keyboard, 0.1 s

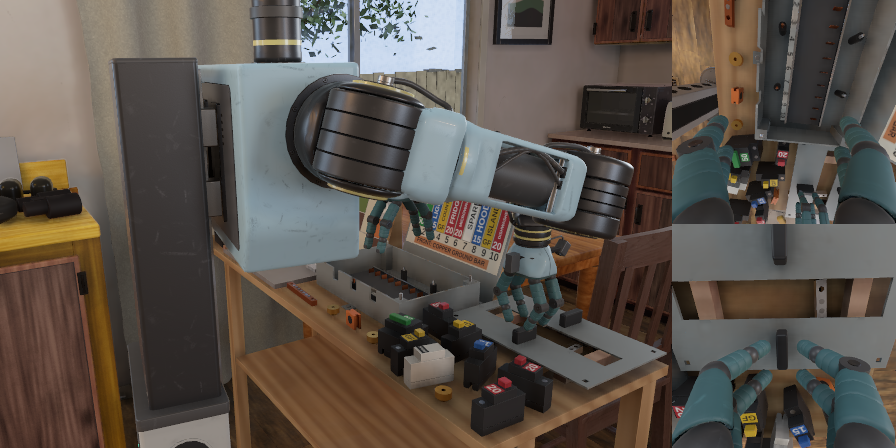R 325 430 950, 0 100 0, 51 0 -86, 27, tips 19 -22 131, 19 21 131, -19 22 131, -19 -21 131. L 121 335 1117, 0 100 0, 80 0 60, 112, tips 19 66 131, 19 -66 131, -19 -66 131, -19 66 131. Base. Camera 497, 0 26 96, 100 2 0

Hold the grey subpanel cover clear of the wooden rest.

R> f6 w1
